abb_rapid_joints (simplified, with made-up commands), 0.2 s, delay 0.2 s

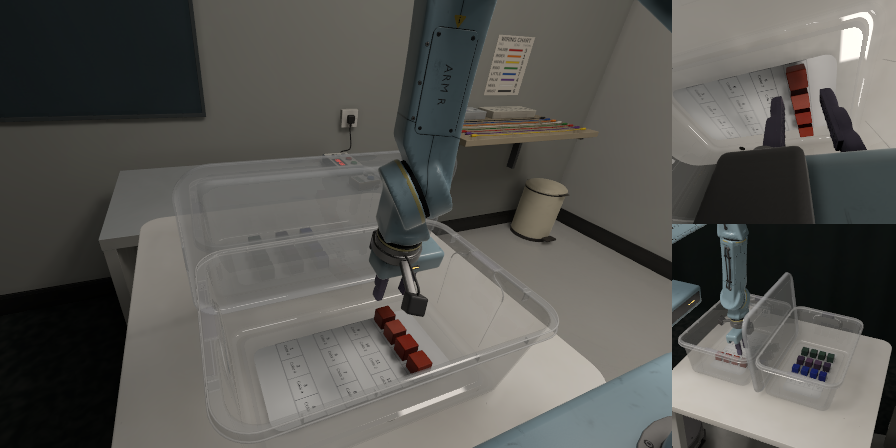R joints -4 50 4 132 25 -14 -11, 456 45 83, 17 0 -98, -2 -100 0, 36. Torso joints 595. Base. Camera 100 298 441, 79 -37 -49, -39 -92 6
MoveAbsJ [-3.8,50.1,4.1,131.5,24.9,-14.3,-10.7], v10, fine, tool0;
g_MoveTo 35.8;
Set_torso [594.6];
Set_base [0.0,0.0,0.0];

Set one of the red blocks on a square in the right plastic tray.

MoveAbsJ [-3.1,52.8,4.8,130.7,24.9,-16.6,-9.8], v60, fine, tool0;
